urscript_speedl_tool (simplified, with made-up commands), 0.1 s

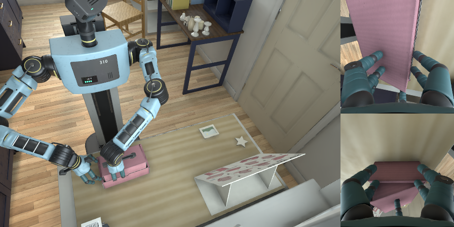R -282 964 421, 35 93 15, -39 0 92, 79, tips 19 -48 131, 19 48 131, -19 46 131, -19 -48 131. L -176 939 426, -7 98 17, 38 19 -91, 58, tips 19 38 131, 19 -36 131, -19 -35 130, -19 38 131. Base. Camera 1051, 6 77 63, 100 -8 0

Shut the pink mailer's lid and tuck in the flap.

right: speedl(in_tool([0.000, 0.000, 0.000, 0.00, 0.00, 0.00]), a=5)
right: rq_move(73)
right: set_thumb([0.000, 0.000, 0.000])
right: set_index([0.000, 0.000, 0.000])
right: set_middle([0.000, 0.000, 0.000])
right: set_ring([0.000, 0.000, 0.000])
left: speedl(in_tool([0.006, 0.032, 0.010, -0.38, -0.07, 0.02]), a=5)
left: rq_move(101)
left: set_thumb([0.000, -0.016, 0.000])
left: set_index([0.000, -0.016, 0.009])
left: set_middle([0.000, -0.025, 0.010])
left: set_ring([0.000, 0.000, 0.000])
set_base([0.000, 0.000, 0.00])
